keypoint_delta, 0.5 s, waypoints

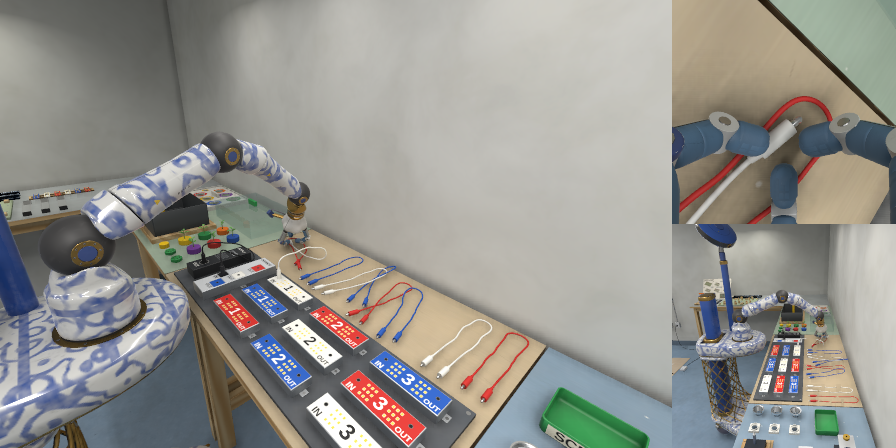R -162 523 1124, -18 88 44, 65 -23 72, 22, tips 0 -19 133, 16 10 132, -17 10 133. Base. Camera 538, 1 37 93, 100 -1 0

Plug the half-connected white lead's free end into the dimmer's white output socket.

R508497503500500500509498503i500500500m500500500 B500500500
